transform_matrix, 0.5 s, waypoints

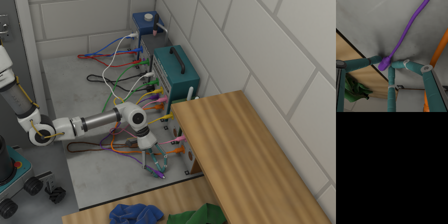R 333 -781 14, 0 -56 -83, 100 -1 0, 16, tips 0 -32 200, 5 3 200, -6 2 200. Base. Camera -438 -1157 1372, 59 30 -75, 58 -81 13
matrix: 0.007 1.000 -0.001 0.333 0.830 -0.006 -0.557 -0.781 -0.557 0.003 -0.830 0.014; gripper: 0.016; thumb: 0.000 -0.032 0.200; index: 0.005 0.003 0.200; middle: -0.006 0.002 0.200
base: 0.000 0.000 0.000

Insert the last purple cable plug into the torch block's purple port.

matrix: 0.008 1.000 -0.003 0.328 0.830 -0.008 -0.557 -0.782 -0.557 0.002 -0.830 0.015; gripper: 0.000; thumb: 0.000 -0.020 0.198; index: -0.006 -0.003 0.195; middle: 0.006 -0.003 0.196
